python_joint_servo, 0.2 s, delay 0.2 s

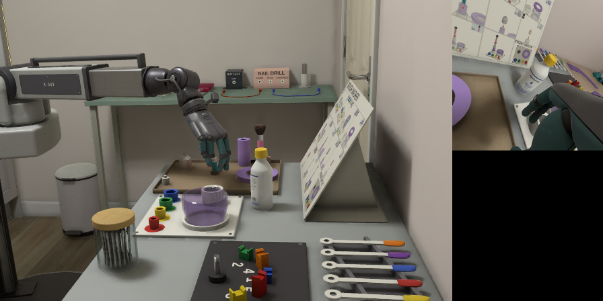R joints 38 92 171 -17 -59 30, 629 -491 79, 1 0 -100, 46 -89 0, 46, tips 15 17 122, 24 78 123, 6 76 123, -8 31 79, -18 33 71. Torso joints 595. Base. Camera 495 -1719 466, 13 95 -28, 99 -14 -4
arm.servo_j([0.658, 1.613, 0.171, -0.300, -1.029, 0.519])
arm.gripper.move(0.046)
arm.move_thumb(0.015, 0.017, 0.122)
arm.move_index(0.024, 0.078, 0.123)
arm.move_middle(0.006, 0.076, 0.123)
arm.move_ring(-0.008, 0.031, 0.079)
arm.move_little(-0.018, 0.033, 0.071)
torso.move(0.595)
base.move(0.000, 0.000, 0.000)

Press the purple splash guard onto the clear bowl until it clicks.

arm.servo_j([0.509, 1.579, 0.181, -0.371, -1.038, 0.648])
arm.gripper.move(0.043)
arm.move_thumb(0.015, 0.019, 0.122)
arm.move_index(0.024, 0.076, 0.123)
arm.move_middle(0.006, 0.075, 0.123)
arm.move_ring(-0.008, 0.031, 0.078)
arm.move_little(-0.018, 0.032, 0.071)
